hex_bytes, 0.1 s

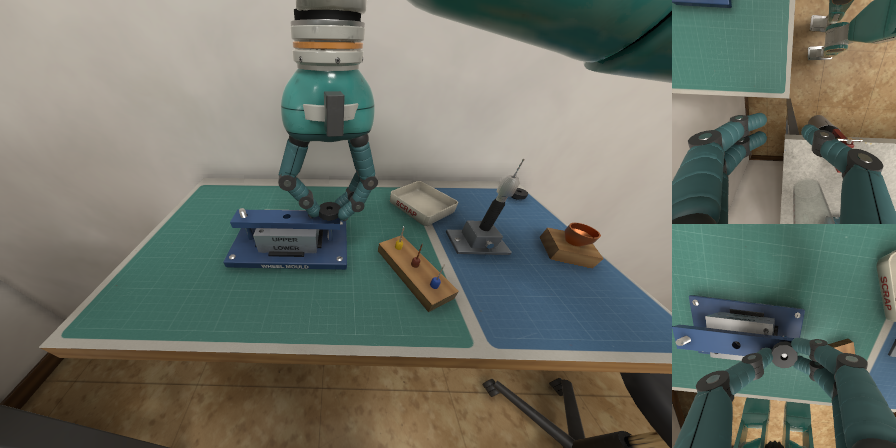R -9 168 237, -1 100 -2, 99 1 15, 19, tips 0 -20 146, 12 16 146, -12 17 146. L -308 110 103, 0 100 0, -3 0 -100, 38, tips 0 28 145, 12 -27 147, -12 -27 147. Base. Head 0 40. Camera 240, 0 64 76, 100 0 0

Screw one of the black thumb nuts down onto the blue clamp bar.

8007FD7FC7FD7FF840F68800800800800800800800800800800800800800800800B26800800800800800800800800800800800800800800
